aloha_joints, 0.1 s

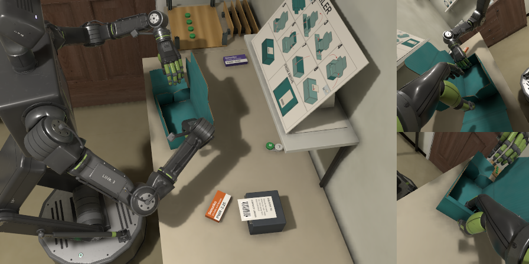R joints 40 29 -39 88 75 -82 -53, 470 -109 29, 0 0 -100, 3 100 0, 3, tips 16 40 122, 22 58 124, 4 59 124, -13 59 121, -27 59 109. L joints 43 38 -31 92 98 -82 -55, 469 137 139, 0 -29 -96, -3 96 -29, 82, tips 16 1 125, 21 -93 125, 4 -98 125, -13 -98 121, -28 -98 105. Torso joints 397. Base. Camera 204 -891 1184, 22 56 -80, 94 -33 2
[0.747, 0.661, -0.535, 1.605, 1.712, -1.435, -0.956, 0.85, 0.016, 0.001, 0.125, 0.021, -0.093, 0.125, 0.004, -0.098, 0.125, -0.013, -0.098, 0.121, -0.028, -0.098, 0.105, 0.699, 0.501, -0.682, 1.537, 1.312, -1.431, -0.923, 0.04, 0.016, 0.040, 0.122, 0.022, 0.058, 0.124, 0.004, 0.059, 0.124, -0.013, 0.059, 0.121, -0.027, 0.059, 0.109, 0.397, 0.000, 0.000, 0.000]

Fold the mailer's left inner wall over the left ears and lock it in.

[0.788, 0.710, -0.516, 1.533, 1.751, -1.526, -1.025, 0.66, 0.015, -0.009, 0.125, 0.021, -0.081, 0.125, 0.004, -0.086, 0.125, -0.013, -0.086, 0.122, -0.027, -0.090, 0.109, 0.692, 0.500, -0.687, 1.528, 1.303, -1.425, -0.926, 0.00, 0.019, 0.070, 0.107, 0.020, 0.042, 0.118, 0.004, 0.052, 0.121, -0.012, 0.057, 0.120, -0.027, 0.057, 0.108, 0.397, 0.000, 0.000, 0.000]
